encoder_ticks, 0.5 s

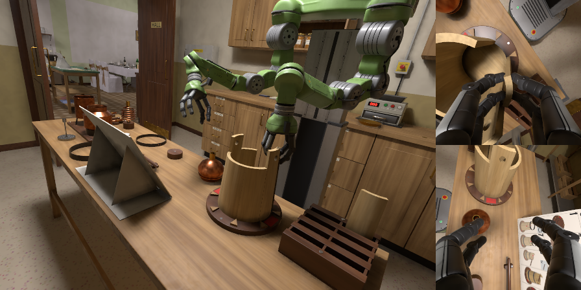R joints 26 -14 71 52 84 -127 24, 542 -250 273, 32 53 -79, 93 -1 38, 83, tips 18 -50 147, 18 50 147, -18 50 147, -18 -50 147. L joints -15 -15 77 43 49 -136 24, 485 91 207, -3 3 -100, -74 67 5, 4, tips 19 10 145, 18 -11 145, -18 -10 146, -18 10 146. Torso joints 782. Base. Camera 1134 391 484, -71 -61 -35, -68 72 11
2344,1894,2855,2639,3008,600,2321,83,18,-50,147,18,50,147,-18,50,147,-18,-50,147,1872,1880,2920,2532,2611,505,2318,4,19,10,145,18,-11,145,-18,-10,146,-18,10,146,782,0,0,2048

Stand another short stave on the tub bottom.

2344,1894,2855,2638,3008,600,2321,83,18,-50,147,18,50,147,-18,49,147,-18,-50,147,1871,1882,2915,2533,2606,511,2314,0,18,-20,126,18,33,110,-18,34,111,-18,-35,111,782,0,0,2048
